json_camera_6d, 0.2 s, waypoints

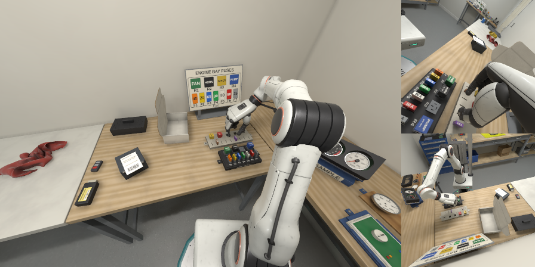R 191 0 759, -2 72 69, -98 14 -17, 22, tips 21 36 177, 21 98 178, 9 61 101, -14 57 93, -31 56 84. Base. Camera 641, 0 -72 -69
{"arm": {"position": [0.191, 0.000, 0.759], "rotation": [0.216, 0.678, -0.703, -0.976, 0.139, -0.166], "gripper": 0.022, "thumb": [0.021, 0.036, 0.177], "index": [0.021, 0.098, 0.178], "middle": [0.009, 0.061, 0.101], "ring": [-0.014, 0.057, 0.093], "little": [-0.031, 0.056, 0.084]}, "base": [0.000, 0.000, 0.000]}

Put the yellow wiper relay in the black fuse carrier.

{"arm": {"position": [0.145, -0.016, 0.776], "rotation": [0.216, 0.683, -0.697, -0.976, 0.140, -0.165], "gripper": 0.022, "thumb": [0.021, 0.037, 0.177], "index": [0.022, 0.098, 0.178], "middle": [0.009, 0.061, 0.103], "ring": [-0.014, 0.057, 0.093], "little": [-0.031, 0.056, 0.084]}, "base": [0.000, 0.000, 0.000]}
